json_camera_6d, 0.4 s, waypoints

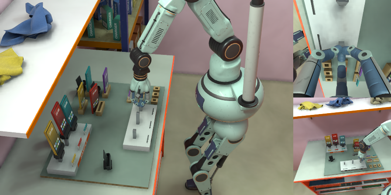R -29 28 1778, -1 78 63, -81 -38 45, 0, tips 0 -8 147, 4 3 145, -7 3 147. Base. Camera 1231, 0 -77 -63
{"arm": {"position": [-0.029, 0.028, 1.778], "rotation": [-0.589, 0.501, -0.634, -0.808, -0.377, 0.453], "gripper": 0.000, "thumb": [0.000, -0.008, 0.147], "index": [0.004, 0.003, 0.145], "middle": [-0.007, 0.003, 0.147]}, "base": [0.000, 0.000, 0.000]}

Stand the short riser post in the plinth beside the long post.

{"arm": {"position": [-0.027, 0.023, 1.775], "rotation": [-0.590, 0.511, -0.625, -0.807, -0.372, 0.458], "gripper": 0.000, "thumb": [0.000, 0.004, 0.142], "index": [-0.007, -0.004, 0.139], "middle": [0.007, -0.004, 0.139]}, "base": [0.000, 0.000, 0.000]}
